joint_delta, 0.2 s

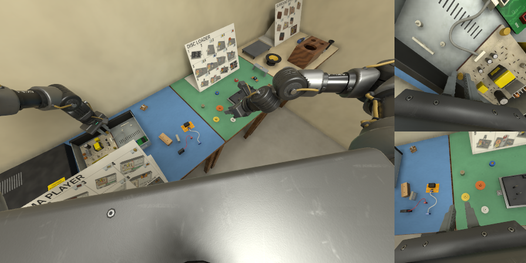R joints 79 56 -99 128 -45 -33 -69, 489 -233 175, 47 33 -82, 58 -82 0, 22. L joints 91 38 -141 73 -41 14 -172, 553 443 39, 0 0 -100, -83 56 0, 18. Torso joints 872. Base. Camera 115 -11 700, 47 -8 -88, -17 -99 0

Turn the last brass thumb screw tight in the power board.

L500500500500499501500503 B500500500
